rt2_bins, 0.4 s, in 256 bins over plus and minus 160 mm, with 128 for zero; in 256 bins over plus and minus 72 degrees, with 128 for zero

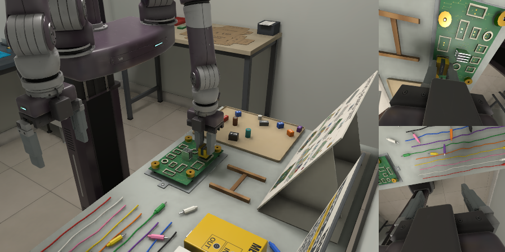R 299 -428 243, 0 1 -100, 0 -100 -1, 94. L 392 -35 57, 0 0 -100, -100 0 0, 27. Base. Camera 833 -739 606, -50 71 -50, 82 57 -2

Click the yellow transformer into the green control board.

0 128 128 128 128 128 128 0 128 129 122 128 128 127 254 128 128 128
